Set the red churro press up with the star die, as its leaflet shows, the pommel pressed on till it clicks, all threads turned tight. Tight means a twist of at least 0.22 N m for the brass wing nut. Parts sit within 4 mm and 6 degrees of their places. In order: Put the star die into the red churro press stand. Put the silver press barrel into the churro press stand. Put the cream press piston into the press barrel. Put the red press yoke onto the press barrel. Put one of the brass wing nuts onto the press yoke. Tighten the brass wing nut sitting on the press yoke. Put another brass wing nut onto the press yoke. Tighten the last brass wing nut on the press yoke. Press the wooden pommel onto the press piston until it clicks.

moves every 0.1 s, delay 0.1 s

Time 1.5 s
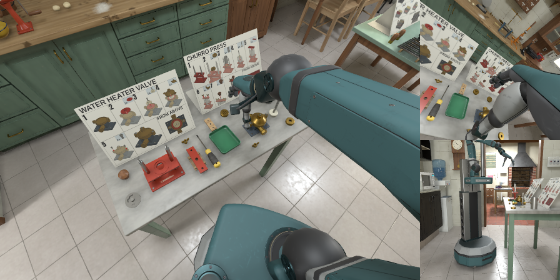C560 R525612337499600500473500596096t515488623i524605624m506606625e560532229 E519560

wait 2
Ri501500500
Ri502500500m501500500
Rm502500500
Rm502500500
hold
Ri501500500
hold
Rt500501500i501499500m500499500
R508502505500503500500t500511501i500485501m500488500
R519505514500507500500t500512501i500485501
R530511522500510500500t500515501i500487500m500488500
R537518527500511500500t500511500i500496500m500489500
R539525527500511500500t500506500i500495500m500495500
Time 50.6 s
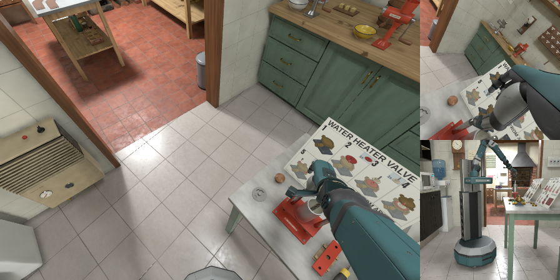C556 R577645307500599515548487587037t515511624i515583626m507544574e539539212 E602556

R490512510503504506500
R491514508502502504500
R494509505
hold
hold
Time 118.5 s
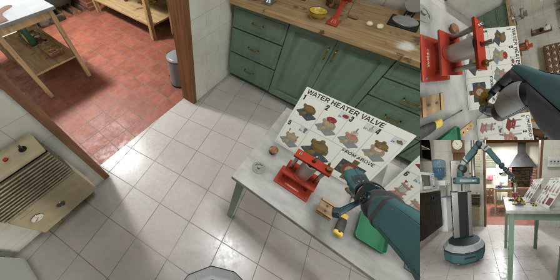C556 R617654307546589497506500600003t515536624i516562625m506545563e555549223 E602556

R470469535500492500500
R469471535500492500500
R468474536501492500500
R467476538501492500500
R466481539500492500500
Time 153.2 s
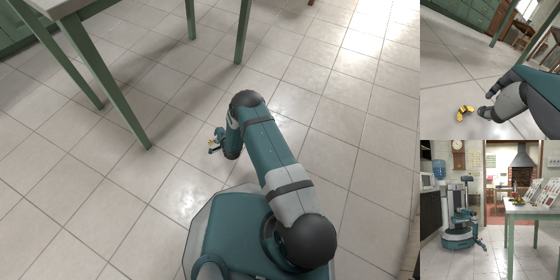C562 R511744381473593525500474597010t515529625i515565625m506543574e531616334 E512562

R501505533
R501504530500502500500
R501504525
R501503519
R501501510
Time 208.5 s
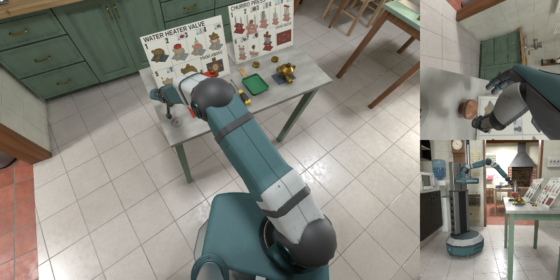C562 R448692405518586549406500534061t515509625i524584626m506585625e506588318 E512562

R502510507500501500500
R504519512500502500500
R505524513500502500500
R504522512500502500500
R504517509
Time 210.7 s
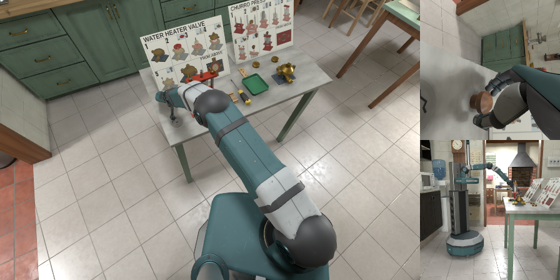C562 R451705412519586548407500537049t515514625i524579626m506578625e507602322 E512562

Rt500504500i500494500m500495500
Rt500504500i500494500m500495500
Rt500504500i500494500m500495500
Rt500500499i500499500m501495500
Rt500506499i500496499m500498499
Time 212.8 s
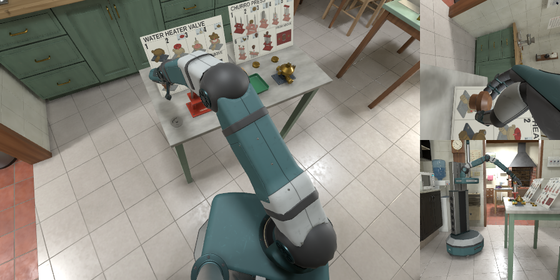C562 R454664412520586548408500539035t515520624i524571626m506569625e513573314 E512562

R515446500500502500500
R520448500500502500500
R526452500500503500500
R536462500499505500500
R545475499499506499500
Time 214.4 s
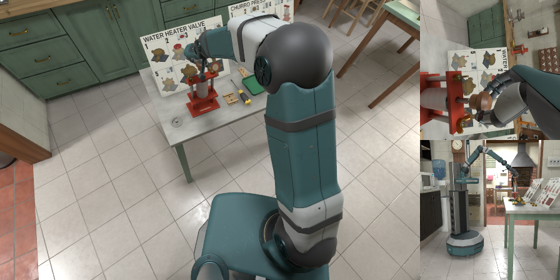C562 R494641411529585543417500556035t515520624i524571626m506569625e533551304 E512562

hold
R501501499502499500500
R501503499504499500500
R500504499505498500500
R500505500505498499500
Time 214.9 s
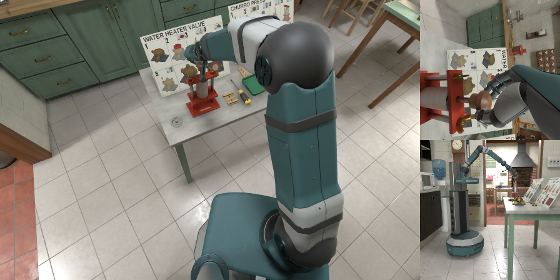C562 R494642411528583548416498554035t517521624i524572626m506569625e533550303 E512562

R500505499
R500505500502499500500
R500506500
R500506500
R500506500
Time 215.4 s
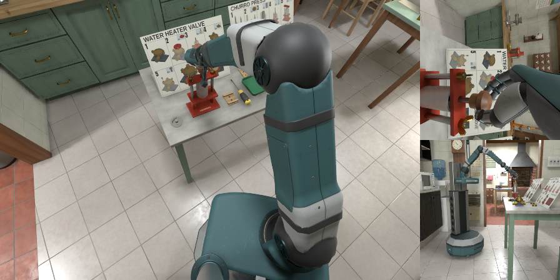C562 R494645411528581551415496553035t517521624i524572626m506569625e533551304 E512562

R500505499
R500503499
R500501500
hold
hold
R500503500
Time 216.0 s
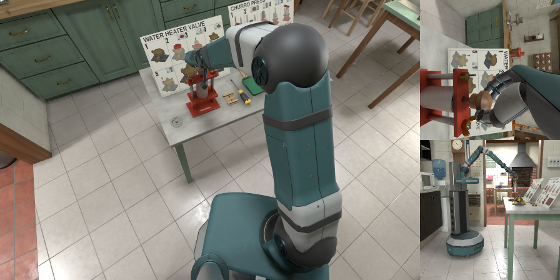C562 R494647411528581551415496553035t517521624i524572626m506569625e532552305 E512562

R500506500t501526493i498483496
R500508500
R501510500
R501511500
R501512500
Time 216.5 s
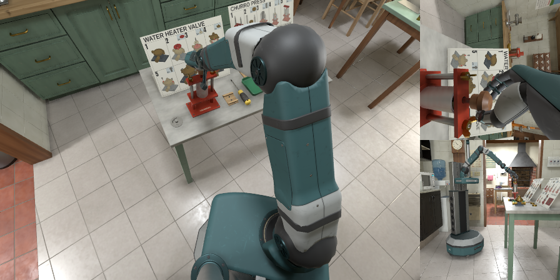C562 R494648411528581552415495553035t514521624i524572626m506570625e532553306 E512562

R500512500t506526493
R501511500t504526493i498485496m500488496
R501506500
R501502500
R500502500
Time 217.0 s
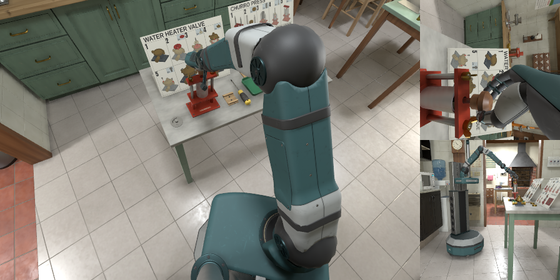C562 R494648411528581552415495553035t513521624i525572626m506569625e532552305 E512562

hold
hold
hold
R500500500500500500500
hold
hold
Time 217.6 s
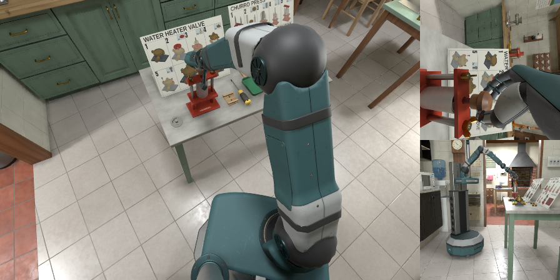C562 R494648411527581552415495553035t514521624i525572626m506569624e532552305 E512562

hold
R500500500500500500500
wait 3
Rt501519496i498489498m500492498
R501501500t500505499i499497499m500498499
R502502500499500499500t500499500i500501500m500501500
Rt500497500i500503500m500503500
Rt500496500i500505500m500506500
Rt501491500i500511500m500513501
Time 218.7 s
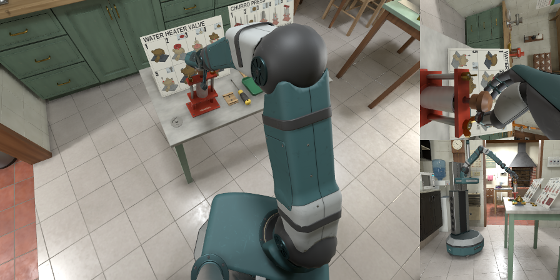C562 R494648411528581551415496553042t514517624i525575626m506573625e532552305 E512562

Rt501493500i499508500m500513501
Rt501496500i499504500m500507501
Rm500501500
Rt500501500
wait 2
R501488498
R503477493
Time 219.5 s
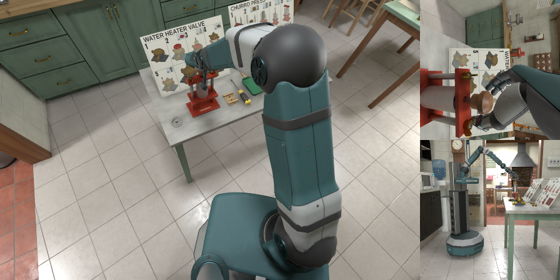C562 R494648411528581551415496553056t515512624i524582626m506583625e532551304 E512562

R506471483
R510472474
R511474471
R510477472
R509481476
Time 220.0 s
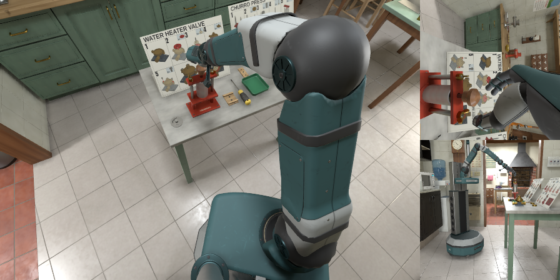C562 R498633400528581552415496552056t515512624i524582626m506583625e538541290 E512562

R509485479
R508489482
R506493485499500500500
R503497492
R501499498
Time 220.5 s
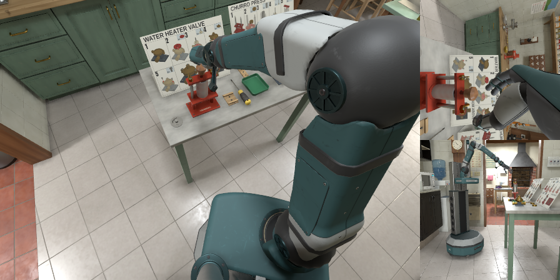C562 R502627390528581551415496552056t515512624i524582626m506583625e541536281 E512562

hold
hold
hold
hold
hold
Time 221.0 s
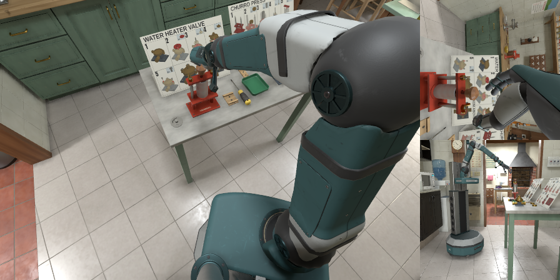C562 R502627390528581551415496552056t515512624i524582626m506583625e541536281 E512562

hold
hold
hold
hold
hold
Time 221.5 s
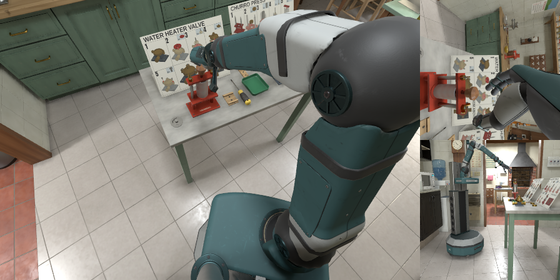C562 R502627390528581551415496552056t515512624i524582626m506583625e541536281 E512562

done
